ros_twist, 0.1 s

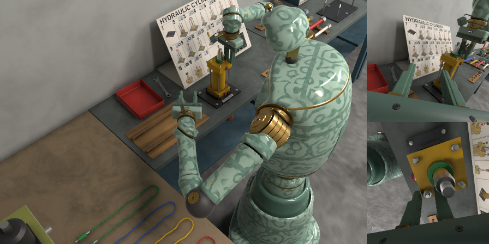R 366 -256 209, 0 0 -100, 88 -47 0, 23. L 434 52 235, 35 -93 -3, -94 -35 0, 44. Base. Camera -29 1064 1271, 30 -61 -73, -92 -40 -4

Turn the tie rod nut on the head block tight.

right_twist: {linear: {x: -0.002, y: -0.010, z: 0.069}, angular: {x: 0.00, y: 0.00, z: 0.00}}
right_gripper: {position: 0.029}
left_twist: {linear: {x: 0.000, y: 0.000, z: 0.000}, angular: {x: 0.00, y: 0.00, z: 0.00}}
left_gripper: {position: 0.044}
cmd_vel: {linear: {x: 0.000, y: 0.000}, angular: {z: 0.00}}
